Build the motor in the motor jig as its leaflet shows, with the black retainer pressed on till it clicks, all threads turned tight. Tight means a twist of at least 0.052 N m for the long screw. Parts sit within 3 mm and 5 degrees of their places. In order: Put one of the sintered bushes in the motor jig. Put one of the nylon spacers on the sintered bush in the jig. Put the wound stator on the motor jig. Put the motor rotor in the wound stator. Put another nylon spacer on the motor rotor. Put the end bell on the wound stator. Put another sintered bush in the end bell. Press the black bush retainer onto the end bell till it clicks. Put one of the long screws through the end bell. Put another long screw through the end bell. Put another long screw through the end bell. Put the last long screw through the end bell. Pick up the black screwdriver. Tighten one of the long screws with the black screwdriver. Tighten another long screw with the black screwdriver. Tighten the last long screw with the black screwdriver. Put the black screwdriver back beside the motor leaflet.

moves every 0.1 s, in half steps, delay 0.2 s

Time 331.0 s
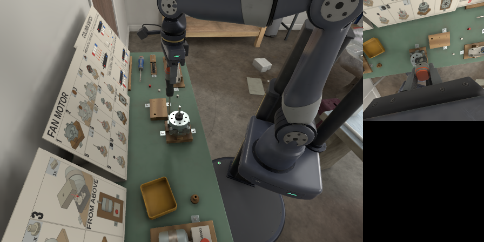C548 R496601387498600501486499599030e577529362

R500526494497570497500
R499524493497568497500
R499526493497568497500
R497526494497568497500
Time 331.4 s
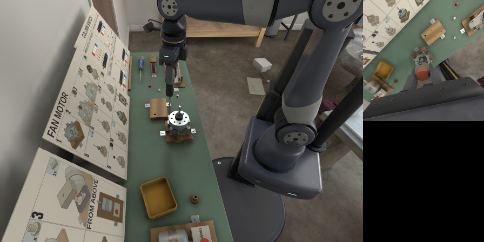C548 R496601386498600501531500595030e578528362

R499526496496568498500
R499526496496568498500
R496526496496570498500
R496526496496568498500
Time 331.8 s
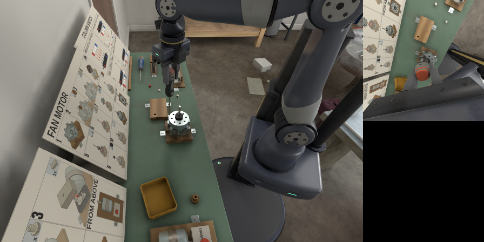C548 R496601386498600502574500568030e577529362

R496526496496568498500
R496526496496570498500
R494526497496570498500
R496526498496568498500
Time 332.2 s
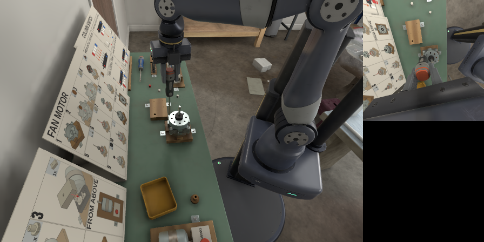C548 R495601385499600501597501523030e576529362

R496526498497570500500
R497526500497570500500
R496526501497570500500
R496526501497570500500
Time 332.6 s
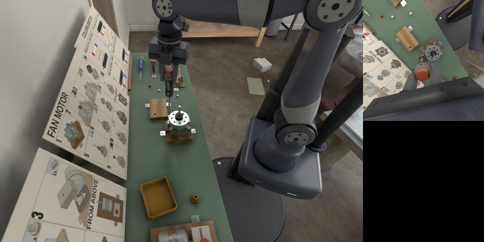C548 R494601385499600501596501472030e575529362

R496526501499568499500
R497526503499568499500
R499526501497554500500
R500526500497526500500
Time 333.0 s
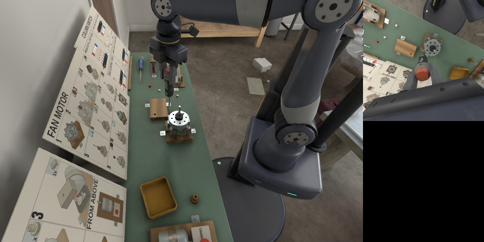C548 R493601386499600501565501424030e574529363

R500526500499508499500
hold
hold
R501508499
